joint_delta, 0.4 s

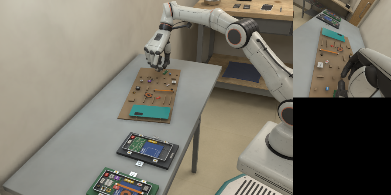R joints 10 47 49 -5 120 -142, 697 19 44, -8 1 -100, -6 100 2, 0, tips 24 51 155, 26 83 156, 9 62 105, -14 57 94, -30 56 84. Torso joints 345. Base. Camera -74 927 706, 58 -58 -57, -74 -67 -5

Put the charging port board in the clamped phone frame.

R505638280355698343501t500500499i499500500m500500499r500501500l500500500 B500500500
